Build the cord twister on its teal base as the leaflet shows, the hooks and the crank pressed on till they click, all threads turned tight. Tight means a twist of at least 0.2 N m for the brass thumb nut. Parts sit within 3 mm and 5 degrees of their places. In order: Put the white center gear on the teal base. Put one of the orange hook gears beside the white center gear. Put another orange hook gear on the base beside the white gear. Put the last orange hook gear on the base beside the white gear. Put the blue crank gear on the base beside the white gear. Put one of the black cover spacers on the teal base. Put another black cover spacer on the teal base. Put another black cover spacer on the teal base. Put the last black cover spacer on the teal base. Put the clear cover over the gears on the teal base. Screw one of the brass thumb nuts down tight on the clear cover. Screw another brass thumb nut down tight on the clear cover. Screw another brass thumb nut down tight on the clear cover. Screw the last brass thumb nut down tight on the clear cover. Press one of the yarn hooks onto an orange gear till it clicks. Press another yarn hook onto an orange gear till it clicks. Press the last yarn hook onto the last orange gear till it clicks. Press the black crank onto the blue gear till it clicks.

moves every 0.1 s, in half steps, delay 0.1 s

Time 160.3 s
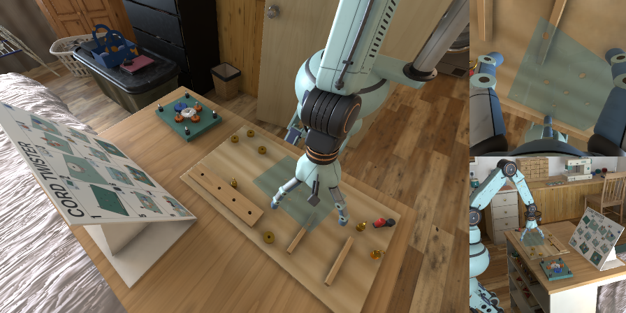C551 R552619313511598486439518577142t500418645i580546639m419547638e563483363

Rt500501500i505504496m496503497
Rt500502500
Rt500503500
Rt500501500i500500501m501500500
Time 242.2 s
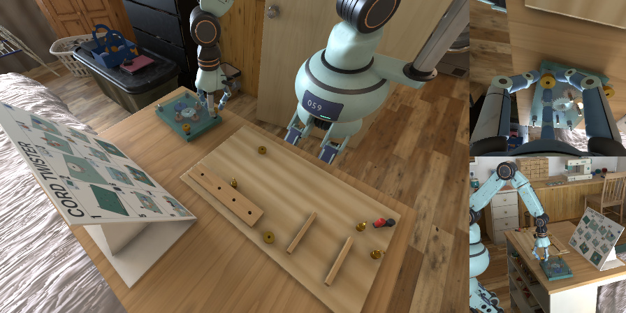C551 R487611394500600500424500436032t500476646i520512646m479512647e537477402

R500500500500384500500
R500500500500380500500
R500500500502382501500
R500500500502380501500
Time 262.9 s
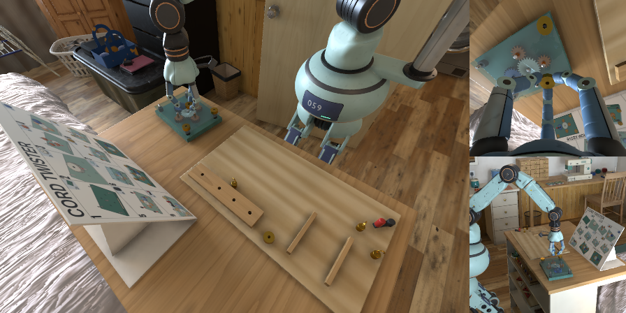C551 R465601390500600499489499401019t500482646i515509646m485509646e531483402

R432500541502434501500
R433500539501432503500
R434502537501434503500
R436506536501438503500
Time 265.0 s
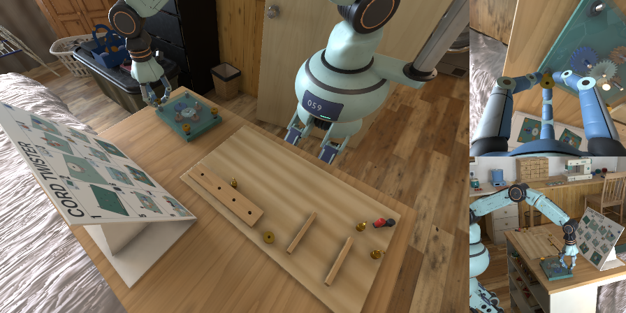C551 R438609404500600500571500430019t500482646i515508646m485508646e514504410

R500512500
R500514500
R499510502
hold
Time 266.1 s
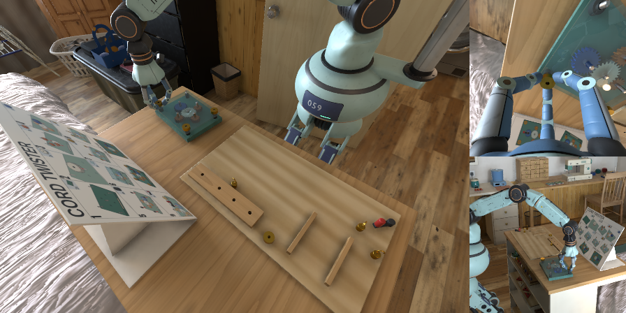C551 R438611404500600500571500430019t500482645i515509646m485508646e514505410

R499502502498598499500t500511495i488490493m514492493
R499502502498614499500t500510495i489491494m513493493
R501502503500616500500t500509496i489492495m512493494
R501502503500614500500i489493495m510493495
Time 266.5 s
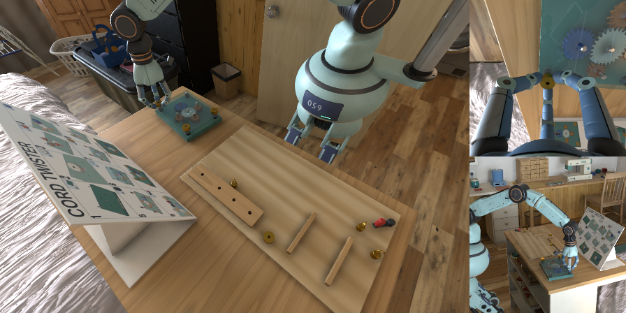C551 R438611404500600500511500401019t500482645i516508646m485509646e514505410

R502502501498616499500
R502502501498614499500t500508497i489494495m509493495
R502502501500614500500
R502502501500614500500i490494495
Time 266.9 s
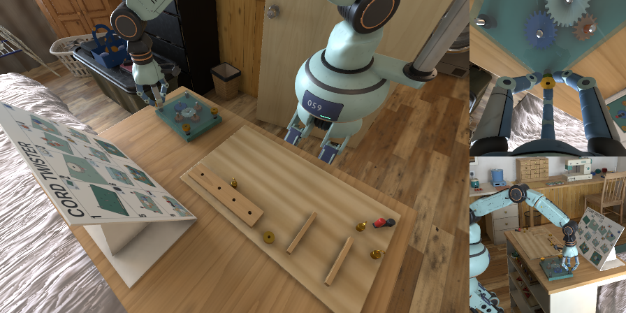C551 R438611404500600500439500421020t500482645i516508646m485509646e514505410

R502502501498616499500
R502502501498616499500m509493495
R500502500498614499500
R500502500498614499500
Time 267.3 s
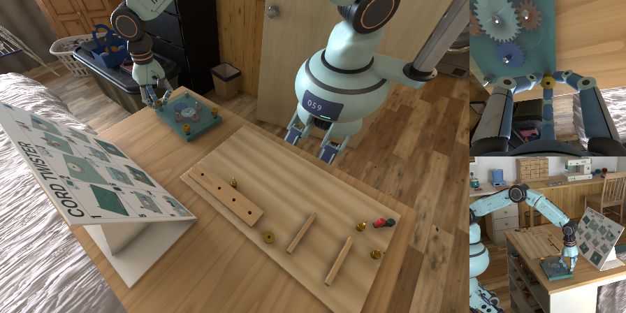C551 R438611405500600500400500507020t500482646i516509646m485509646e514505410

R500502500500614500500
R501502498500616500500
R501500498498616499500
R500500500498616499500
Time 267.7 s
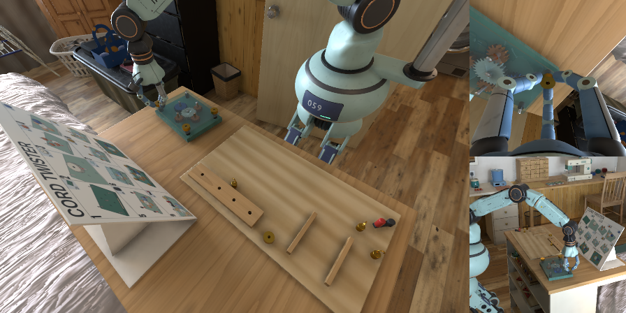C551 R438611405500600500441500581020t500482646i516508646m485509646e514505410

R500502500500614500500t500508496i489495495m508493496
R498502499500614500500
R498500499500616500500
R500500500500616500500
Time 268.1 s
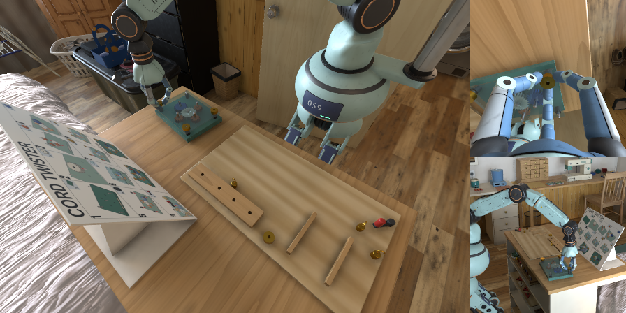C551 R439611404500600500513500599020t500482646i516509646m485509646e514505410

R500502500500614500500t500506498i493496497m507495497
R498502499500614500500t500502499i498499499m502498499
R498500499500608500500t500499500i501501500m499501500
R500502500500566500500t500497500i503502500m497502500
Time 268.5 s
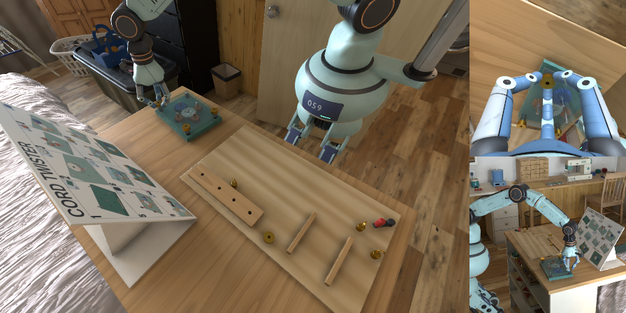C551 R438611404500600500590500545021t500481646i516509646m484509647e514505410

R500502500500522500500t500497500
Ri502501500
Ri502501500m498501500
R500500500500492500500t500499500m498501500
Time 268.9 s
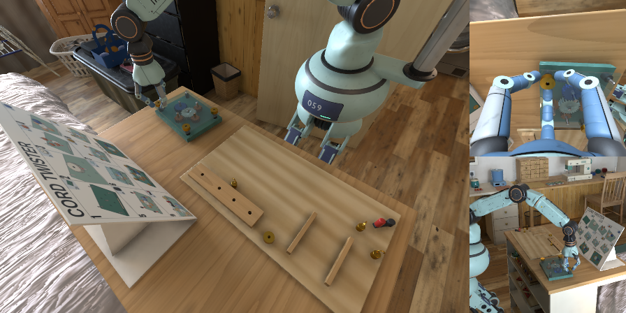C551 R438611404500600500596500526027t500478646i519511646m481511647e514505410

R500500500500450500500
R500500500500406500500t500499500i501501500
R500500500500386500500
R500500500500382500500t500499501
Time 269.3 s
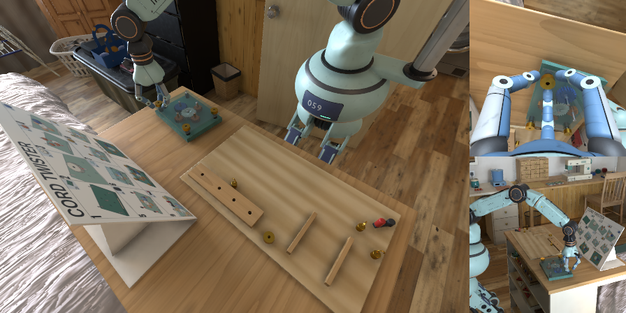C551 R438611404500600500580500559030t500477646i520511646m480512647e514505410

R500500500500382500500
R500500500500380500500
R499500502500382500500
R499500502499382502500
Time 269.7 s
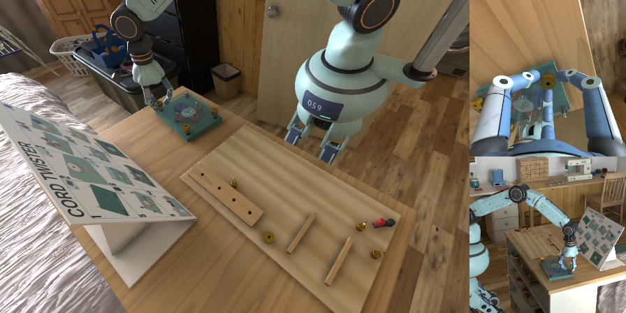C551 R438611404500600500492500600031t500476647i520512646m480512647e514505410

R500500500499382502500
R500500500502384501500
R500500500502382501500
R500500500500382500500
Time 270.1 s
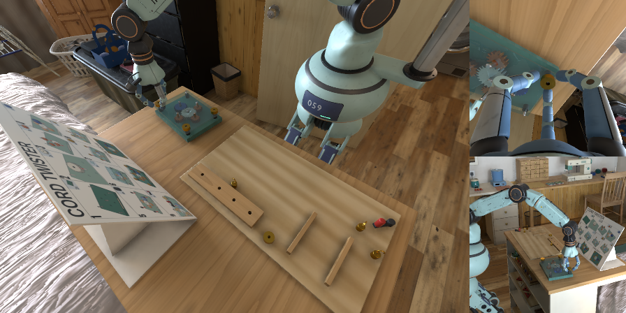C551 R438611404500600500418500557031t500476647i520512646m480512647e514505410

R500500500500382500500
R500500500502384501500
R500500500502382501500
R500500500502382501500
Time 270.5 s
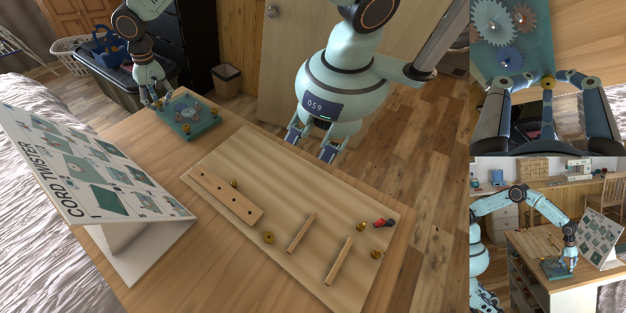C551 R438611404500600500402500482031t500476647i520512646m480512647e514505410

R500500500500382500500
R500500500500380500500
R500500500502382501500
R500500500502382501500
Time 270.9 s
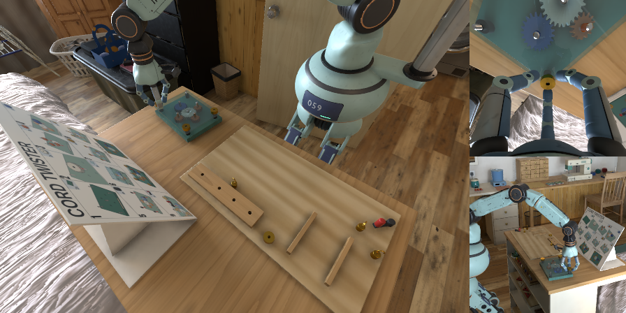C551 R438611404500600499453499412031t500476647i520512646m480512647e514505410

R500500500502382501500
R500500500502382501500
R500500500502380501500
R500500500500382500500t500506500i497498501m504498500
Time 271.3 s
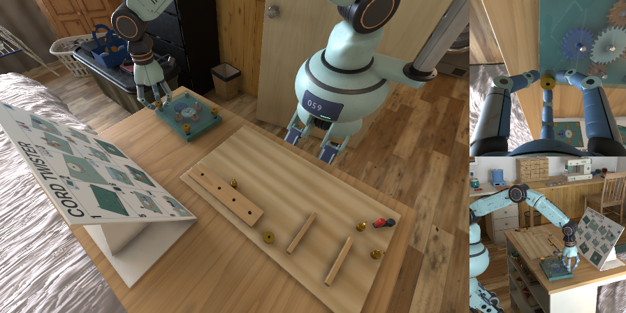C551 R438611404500600500539500408031t500476647i520512646m480512647e514505410

R500500500500382500500
R500500500502390501500t500506500i496498500m504498500
R500500500502432501500t500501500i495497500m504497500
R501500498500476500500i495497500m501500500
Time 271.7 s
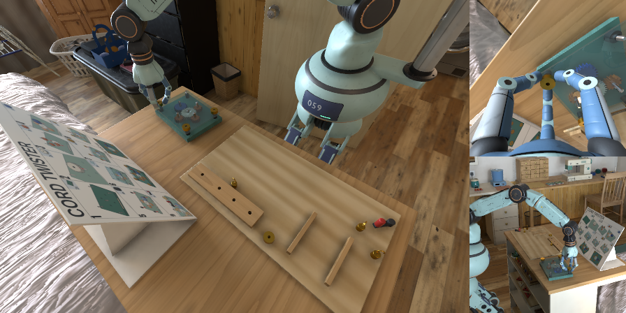C551 R438611404500600500597500477023t500481647i517510647m482510647e514505410

Rt500504499i498498499m503499499
R500500500t500508497i494496496m506497497
R500500500500508500500t500509496i493495495m508495496
R500500500500550500500
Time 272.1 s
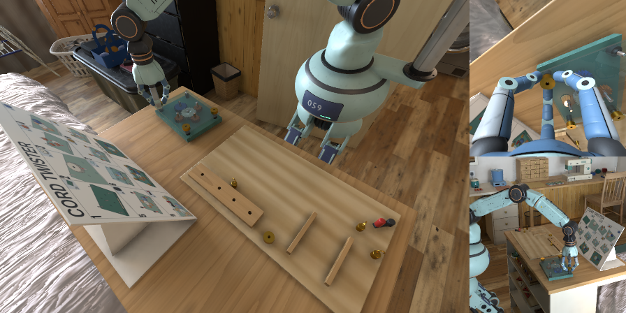C551 R438611404500600500598500482021t500482647i516510647m484510647e514505410

R500498500500594500500
R502498501500616500500i492495496m507494496
R502498501498618499500t500509496i491495495m508493495
R500498500498620499500t500510496i490494495m509492495
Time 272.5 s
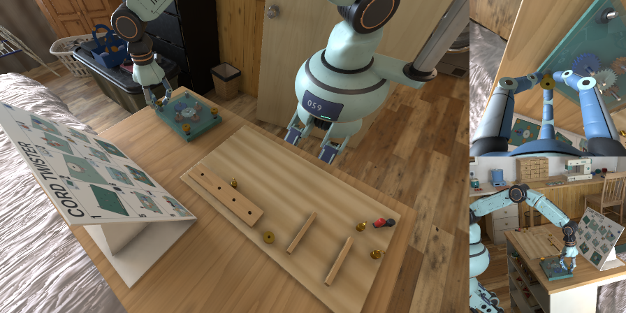C551 R438612404500600500563500423020t500482647i516509646m485510646e514505410

R500498500500620500500
R502498501500616500500
R502498501498616499500
R500498500498618499500
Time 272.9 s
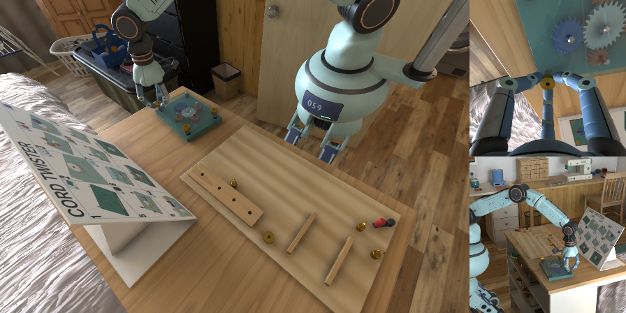C551 R438612404500600500479500402020t500483647i516510646m484510646e514505410

R501498498498620499500
R501498498498620499500
R500498500500620500500
R500498500500618500500
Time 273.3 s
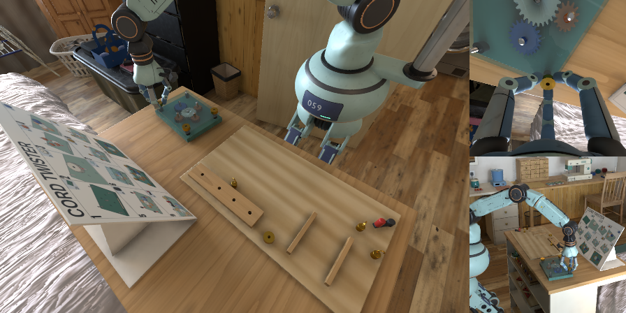C551 R438612404500600500410500456020t500483647i516510646m485510646e514505410

R501498498498618499500i490493495m509491495
R500498500498620499500
R500498500500618500500
R501498498500620500500
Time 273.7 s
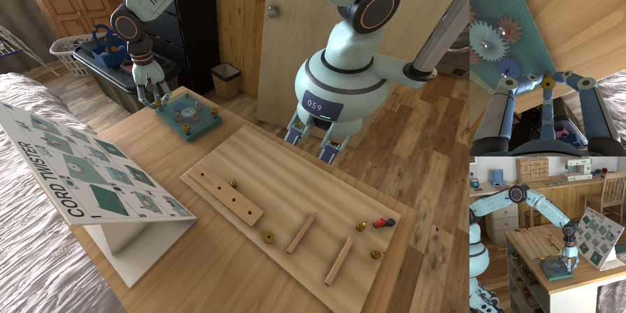C551 R438612404500600500405500532020t500483647i516510646m485510646e514505410

R501498498499618502500
R500498500499618502500
R500498500498618499500
R500498500498618499500
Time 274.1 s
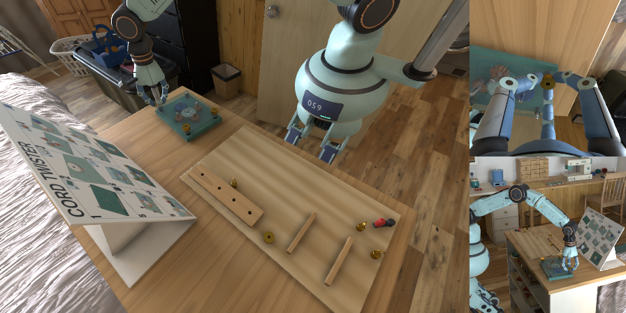C551 R438612404500600500476500597020t500483647i516510646m485510647e514505410

R500498500500620500500
R500498500500620500500
R500498500500618500500t500507497i492495496m506493496
R500498500500616500500t500502499i497498499m502497499
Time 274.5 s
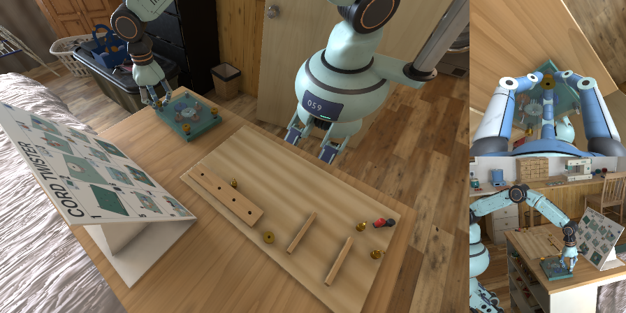C551 R438612404500600500561500579020t500483647i516509646m485510647e514505410

R500498500500612500500t500499500i501501500m499501500
R500498500500570500500t500497500i503502500m497502500
R500498500500524500500t500495500i504503500m496502500
Rt500494500i505502500m495502500
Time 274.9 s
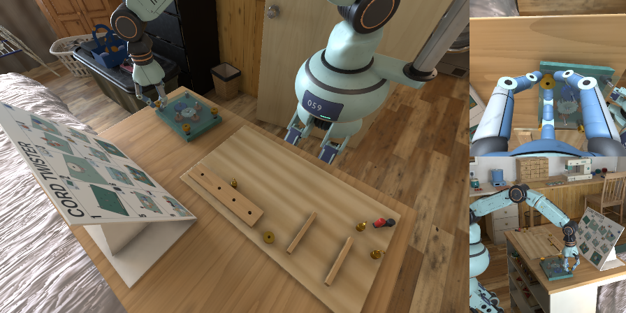C551 R438611404500600500596500528024t500481647i517510647m483511647e514505410

Rt500497500i502501500m497501500
R500500500500492500500m499500500
R500500500500450500500
R500500500500406500500
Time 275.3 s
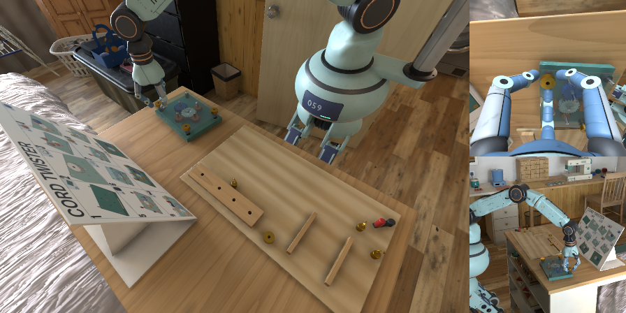C551 R438611404500600500596500529032t500476647i521512647m479513647e514505410

R500502500500386500500
R500500500500384500500t500500499
R500500500502382501500
R500500500501380503500
